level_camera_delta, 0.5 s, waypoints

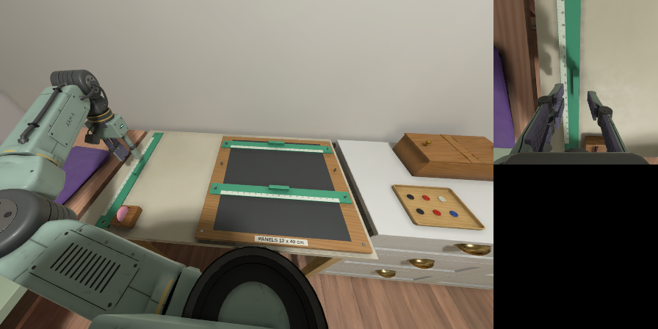R -434 423 434, 0 100 0, 100 0 -3, 38. Base. Head 5 48. Camera 513, 0 74 67, 100 0 0

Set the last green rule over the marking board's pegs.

R500562500500500500489 B500500500
